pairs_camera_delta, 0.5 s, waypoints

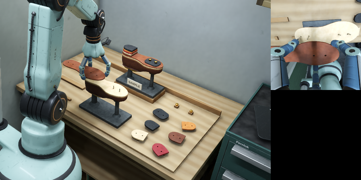R -182 -79 1365, -7 82 56, 35 55 -76, 99, tips 0 -61 148, 48 27 147, -50 28 147. Base. Camera 962, 7 -82 -57

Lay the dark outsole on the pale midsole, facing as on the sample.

position x=+41 y=+7 z=-6 rotation rx=+0.0 ry=-0.1 rz=+0.0 grip=-15 thumb thumb_x=-1 thumb_y=+3 thumb_z=+0 index index_x=-10 index_y=-2 index_z=+0 middle middle_x=+13 middle_y=-5 middle_z=+0 | base forward=+0 left=+1 turn_left=+0.0
